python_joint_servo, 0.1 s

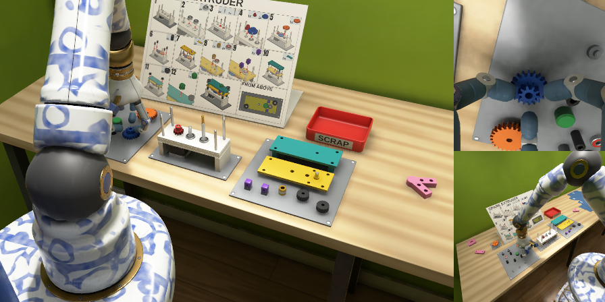R joints -11 38 13 105 -13 38 -42, 491 164 20, 0 0 -100, 28 96 0, 31, tips 0 -23 132, 21 12 132, -20 12 132. Torso joints 503. Base. Camera -343 -363 694, 75 25 -62, 31 -95 -1
arm.servo_j([-0.185, 0.661, 0.229, 1.831, -0.225, 0.670, -0.741])
arm.gripper.move(0.031)
arm.move_thumb(0.000, -0.023, 0.132)
arm.move_index(0.021, 0.012, 0.132)
arm.move_middle(-0.020, 0.012, 0.132)
torso.move(0.503)
base.move(0.000, 0.000, 0.000)

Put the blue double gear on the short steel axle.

arm.servo_j([-0.187, 0.670, 0.225, 1.841, -0.230, 0.639, -0.736])
arm.gripper.move(0.025)
arm.move_thumb(0.000, -0.022, 0.132)
arm.move_index(0.017, 0.010, 0.132)
arm.move_middle(-0.016, 0.010, 0.132)
